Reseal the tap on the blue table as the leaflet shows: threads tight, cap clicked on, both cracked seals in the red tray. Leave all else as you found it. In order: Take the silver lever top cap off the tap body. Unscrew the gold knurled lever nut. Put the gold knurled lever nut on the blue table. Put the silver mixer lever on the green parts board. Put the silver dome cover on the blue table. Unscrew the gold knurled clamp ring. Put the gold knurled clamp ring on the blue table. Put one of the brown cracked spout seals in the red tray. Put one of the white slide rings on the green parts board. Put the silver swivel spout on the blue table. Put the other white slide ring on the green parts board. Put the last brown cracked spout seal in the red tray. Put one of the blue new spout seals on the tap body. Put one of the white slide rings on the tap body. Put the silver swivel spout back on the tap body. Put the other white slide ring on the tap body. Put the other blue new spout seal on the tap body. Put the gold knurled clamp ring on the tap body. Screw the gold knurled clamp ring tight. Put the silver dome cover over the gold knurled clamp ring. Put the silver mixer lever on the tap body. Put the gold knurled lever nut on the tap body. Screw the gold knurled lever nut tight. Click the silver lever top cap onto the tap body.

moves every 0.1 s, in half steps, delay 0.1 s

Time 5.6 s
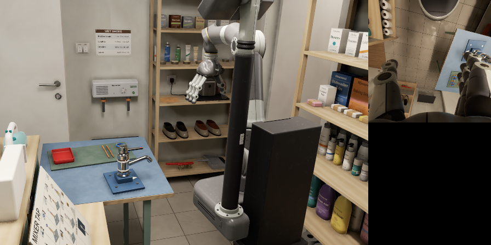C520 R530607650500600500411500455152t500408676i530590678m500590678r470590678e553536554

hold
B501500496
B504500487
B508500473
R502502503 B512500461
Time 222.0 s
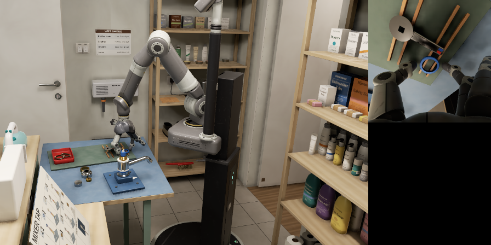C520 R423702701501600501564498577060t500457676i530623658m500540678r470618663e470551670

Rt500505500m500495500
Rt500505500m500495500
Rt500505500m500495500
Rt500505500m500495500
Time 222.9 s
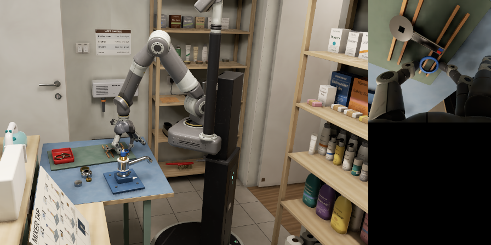C520 R423702701501600501564498577047t500463676i530622659m500533678r470621661e470551670

Ri500494504r500495504
Ri500494504m500494499
Ri500492505r500497502
R500496500i500492505
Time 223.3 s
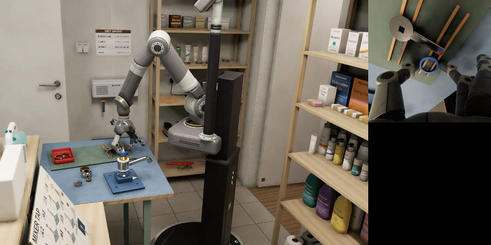C520 R423702701501600501564498577046t500463676i530613666m500532678r470615665e470551670

R500484500
R500472500r500497502
R500466500
R501460490500496500500i500499501r500496503
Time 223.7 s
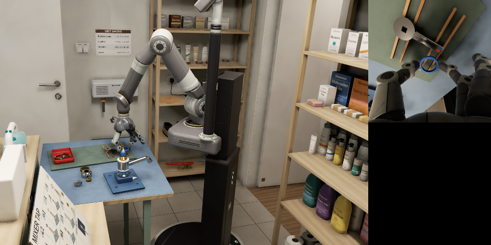C520 R423697701501600501564498577046t500463676i530606670m500532678r470612667e473549670

R504448463500488500500
R509436438500482500500
R511426425500478500500r500500499
R512422420499474498500
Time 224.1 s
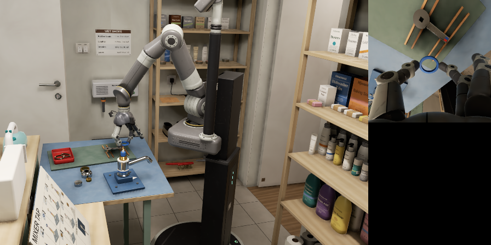C520 R425685691500600501556499583046t500463676i530606671m500532678r470609669e485543670

R511420418501474497500r500500499
R510422416502474499500r500496502
R511424413499472498500
R512430411499470498500
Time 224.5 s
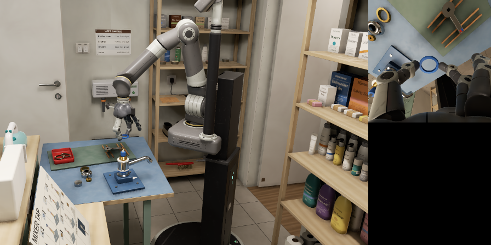C520 R427667673500600502538498593046t500463676i530606671m500532678r470607669e502536677

R511442402499462498500
R513460394499454498500
R515478388497448499500
R517490387497444499500
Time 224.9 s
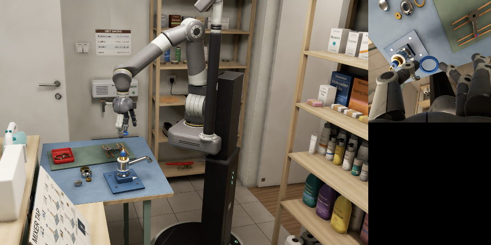C520 R430656650500600502507498600046t500463676i530606671m500532678r470605671e508535681

R515498388499442498500
R514502398497448499500
R511504422497460499500e496510461
R507502452497474499500
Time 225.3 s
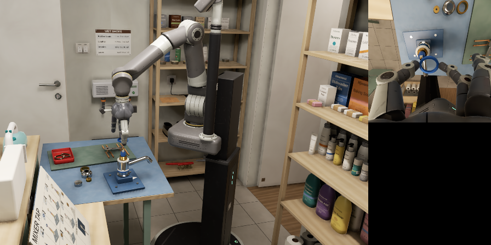C520 R433655627500600501466499594046t500463676i530606671m500532678r470605671e507536672

R503500480
R501500497497498499500
hold
hold
